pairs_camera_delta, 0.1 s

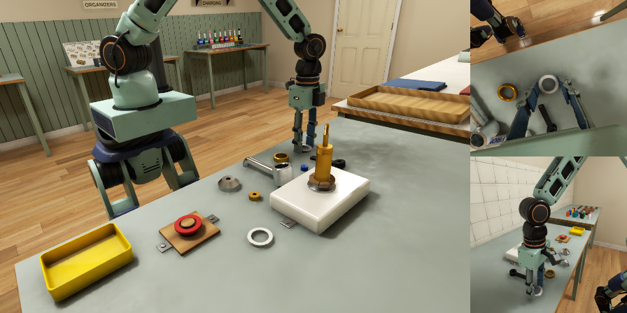R 215 -41 850, 6 89 44, 76 -33 56, 49. Base. Camera 374, -6 -90 -44

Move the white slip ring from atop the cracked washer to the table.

position x=+0 y=+1 z=+0 rotation rx=+0.0 ry=+0.1 rz=-0.2 grip=+13
